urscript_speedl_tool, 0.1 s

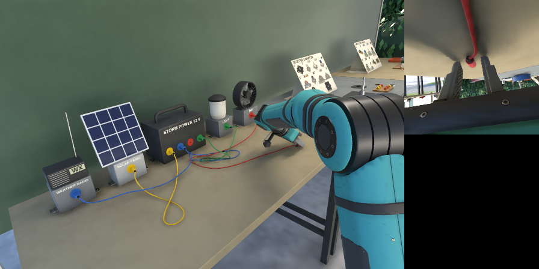R 371 482 953, 67 68 30, -41 0 91, 30. Camera 500, -4 39 92, 100 9 0

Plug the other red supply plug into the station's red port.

speedl(in_tool([-0.001, 0.000, 0.000, -0.02, 0.05, 0.03]), a=5)
rq_move(186)
